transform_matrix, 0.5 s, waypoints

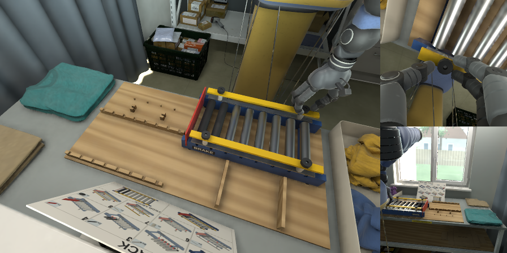R 551 72 136, 0 0 -100, 28 -96 0, 31, tips 0 -27 176, 15 26 178, -15 26 178. Base. Camera 1105 -225 653, -57 -14 -81, -24 97 0
matrix: 0.959 0.282 -0.001 0.551 0.282 -0.959 -0.001 0.072 -0.001 0.001 -1.000 0.136; gripper: 0.031; thumb: 0.000 -0.027 0.176; index: 0.015 0.026 0.178; middle: -0.015 0.026 0.178
base: 0.000 0.000 0.000

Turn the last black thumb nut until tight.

matrix: 0.312 0.950 0.000 0.550 0.950 -0.312 -0.001 0.071 -0.001 0.000 -1.000 0.135; gripper: 0.030; thumb: 0.000 -0.027 0.177
